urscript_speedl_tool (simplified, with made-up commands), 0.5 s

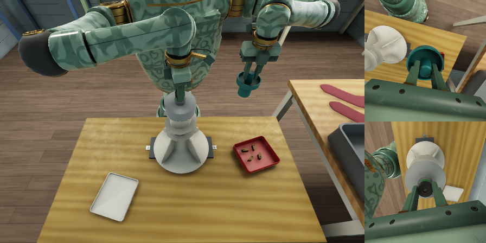R -11 405 408, 1 100 1, 19 0 -98, 31. L 246 412 505, 1 100 0, 100 -1 0, 26. Base. Camera 794, -1 81 59, 100 1 0

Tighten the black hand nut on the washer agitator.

right: speedl(in_tool([0.000, -0.002, 0.001, 0.00, 0.00, 1.98]), a=5)
right: rq_move(205)
left: speedl(in_tool([0.000, 0.000, 0.000, 0.00, 0.00, 0.00]), a=5)
left: rq_move(217)
set_base([0.000, 0.000, 0.000])
